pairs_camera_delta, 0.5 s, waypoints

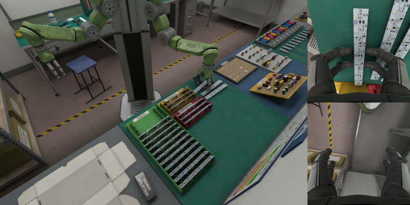R -615 -191 995, 4 67 74, 78 44 -44, 126, tips 18 -74 147, 18 74 147, -18 74 147, -18 -74 147. L 328 -114 1077, 4 67 74, 70 51 -50, 28, tips 18 22 131, 18 -22 131, -18 -21 130, -18 21 130. Base. Camera 736, -4 -67 -74

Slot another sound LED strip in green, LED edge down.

R: position x=+0 y=+0 z=+0 rotation rx=-0.1 ry=+0.0 rz=+0.0 ring ring_x=+0 ring_y=+0 ring_z=+0 | L: position x=+1 y=+0 z=+1 grip=-7 thumb thumb_x=+0 thumb_y=-3 thumb_z=+0 index index_x=+0 index_y=+5 index_z=+0 middle middle_x=+0 middle_y=+5 middle_z=+0 ring ring_x=+0 ring_y=-5 ring_z=+0 | base forward=+0 left=+0 turn_left=+0.0
